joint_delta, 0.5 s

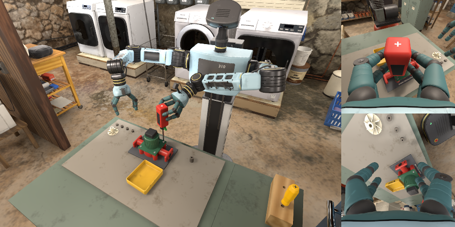R joints 106 74 -95 100 -79 87 65, 480 -349 192, 13 17 -98, -78 62 0, 80, tips 19 -48 131, 19 48 131, -19 48 131, -19 -48 131. L joints 110 13 -104 116 -145 63 6, 488 -124 242, 78 -45 -44, -50 -86 0, 35, tips 18 25 130, 19 -26 131, -19 -26 131, -19 25 131. Torso joints 725. Base. Camera 1096 223 766, -71 -36 -60, -44 90 -2

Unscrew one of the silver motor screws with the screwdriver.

R500498500496501501499501t500500499i500500500m500500500r500500500 L496497496495501497499485t500471488i500547470m500546471r500456473 B500500500
